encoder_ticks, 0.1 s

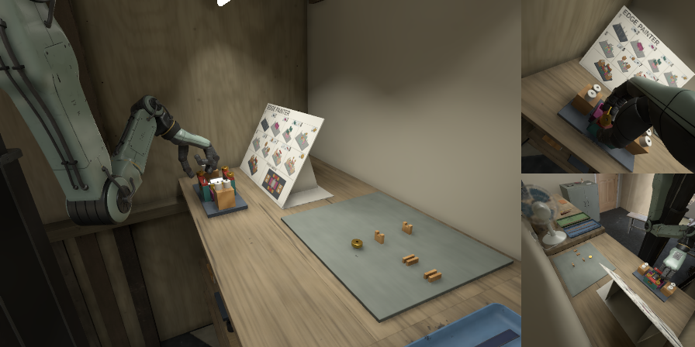R joints -83 5 114 -33 -95 50, 239 459 929, 3 2 -100, 92 40 4, 40, tips 19 26 148, 31 85 150, 8 86 149, -13 48 80. Torso joints 711. Base. Camera 383 -501 1277, 6 93 -37, 99 -9 -7
1102,2105,3342,1673,964,2612,40,19,26,148,31,85,150,8,86,149,-13,48,80,711,0,0,2048

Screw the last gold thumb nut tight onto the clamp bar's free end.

1102,2110,3351,1672,953,2605,41,20,26,149,31,85,150,9,86,149,-13,48,80,711,0,0,2048
